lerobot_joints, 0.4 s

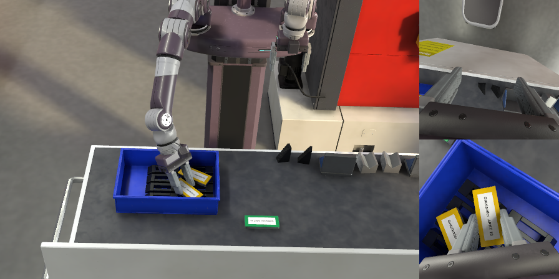R joints 9 73 6 52 41 38 96, 674 -200 972, 35 35 -87, 71 -71 0, 39. L joints -13 3 6 130 0 42 13, 327 125 1182, 0 0 -100, 0 100 0, 94. Torso joints 852. Camera 1826 -180 2198, -74 3 -67, 1 100 4
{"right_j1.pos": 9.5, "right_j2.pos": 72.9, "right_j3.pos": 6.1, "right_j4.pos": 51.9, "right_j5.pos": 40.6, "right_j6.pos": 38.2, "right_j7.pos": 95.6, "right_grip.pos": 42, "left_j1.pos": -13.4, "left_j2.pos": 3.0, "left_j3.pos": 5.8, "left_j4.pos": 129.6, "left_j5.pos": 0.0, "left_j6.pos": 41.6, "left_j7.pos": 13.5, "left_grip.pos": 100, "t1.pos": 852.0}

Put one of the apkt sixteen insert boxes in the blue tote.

{"right_j1.pos": 9.4, "right_j2.pos": 73.1, "right_j3.pos": 6.1, "right_j4.pos": 51.7, "right_j5.pos": 40.5, "right_j6.pos": 38.2, "right_j7.pos": 95.7, "right_grip.pos": 56, "left_j1.pos": -13.4, "left_j2.pos": 3.1, "left_j3.pos": 5.7, "left_j4.pos": 129.5, "left_j5.pos": 0.0, "left_j6.pos": 41.7, "left_j7.pos": 13.4, "left_grip.pos": 100, "t1.pos": 851.9}
